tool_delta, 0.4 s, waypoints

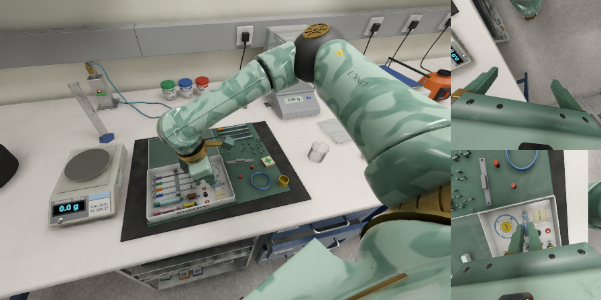R -41 448 308, 25 96 8, 28 0 -96, 11. L -462 270 -67, 1 100 0, -38 0 -92, 110. Base. Camera 508, 0 73 68, 100 0 0

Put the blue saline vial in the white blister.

R495500514499501501496 L500500500 B500500500
